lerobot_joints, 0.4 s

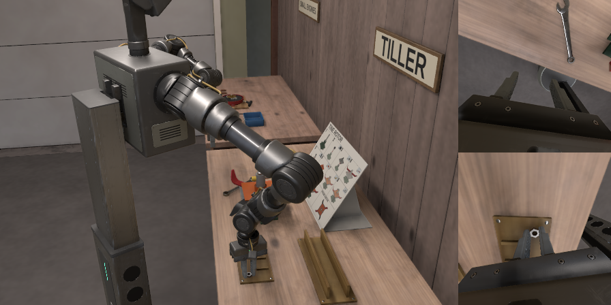R joints 43 64 -118 119 -25 -45 45, 179 -381 842, 0 0 -100, -97 24 0, 18. L joints 89 37 -117 114 -65 -11 -36, 440 261 1018, 0 0 -100, -35 -93 0, 64. Torso joints 937. Base. Camera -485 -1333 1808, 49 77 -42, 83 -55 -4
{"right_j1.pos": 43.2, "right_j2.pos": 64.1, "right_j3.pos": -118.0, "right_j4.pos": 118.8, "right_j5.pos": -25.1, "right_j6.pos": -45.3, "right_j7.pos": 44.5, "right_grip.pos": 16, "left_j1.pos": 89.4, "left_j2.pos": 36.8, "left_j3.pos": -116.9, "left_j4.pos": 114.0, "left_j5.pos": -65.0, "left_j6.pos": -11.1, "left_j7.pos": -35.9, "left_grip.pos": 58, "t1.pos": 937.1, "forward.pos": 0.0, "left.pos": 0.0, "turn_left.pos": 0.0}

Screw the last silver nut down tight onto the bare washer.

{"right_j1.pos": 43.6, "right_j2.pos": 64.5, "right_j3.pos": -117.9, "right_j4.pos": 119.7, "right_j5.pos": -26.0, "right_j6.pos": -45.7, "right_j7.pos": 45.2, "right_grip.pos": 7, "left_j1.pos": 89.4, "left_j2.pos": 36.8, "left_j3.pos": -116.9, "left_j4.pos": 114.0, "left_j5.pos": -65.0, "left_j6.pos": -11.1, "left_j7.pos": -35.9, "left_grip.pos": 58, "t1.pos": 937.2, "forward.pos": 0.0, "left.pos": 0.0, "turn_left.pos": 0.0}
